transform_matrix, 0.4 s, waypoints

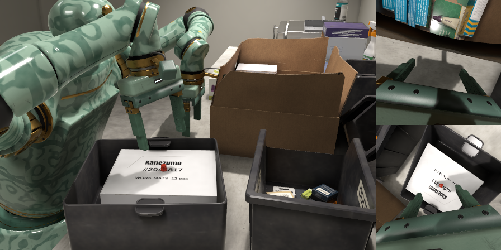R 513 -218 170, 18 -1 -98, -52 -85 -8, 82. L 485 100 58, 0 0 -100, 0 -100 0, 110. Camera 730 -807 458, -25 88 -40, 96 27 -1
right matrix: 0.837 -0.519 0.177 0.513 -0.525 -0.851 -0.010 -0.218 0.156 -0.084 -0.984 0.170; gripper: 0.082
left matrix: 1.000 0.001 0.000 0.485 0.001 -1.000 0.001 0.100 0.000 -0.001 -1.000 0.058; gripper: 0.110

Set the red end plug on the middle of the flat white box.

right matrix: 0.823 -0.511 0.249 0.518 -0.527 -0.850 -0.003 -0.217 0.213 -0.129 -0.969 0.214; gripper: 0.110
left matrix: 1.000 0.001 0.000 0.485 0.001 -1.000 0.000 0.100 0.000 0.000 -1.000 0.057
